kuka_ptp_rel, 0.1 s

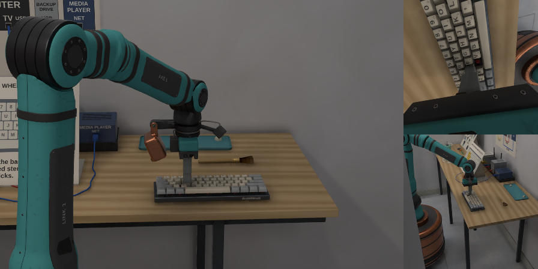R joints -15 0 116 0 64 -123, 604 147 807, 0 0 -100, -67 -74 0, 0. Base. Camera -563 -982 1486, 69 64 -33, 68 -73 1

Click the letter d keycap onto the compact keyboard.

PTP_REL {A1 0.02, A2 0.08, A3 0.12, A4 0.00, A5 -0.20, A6 -0.02}
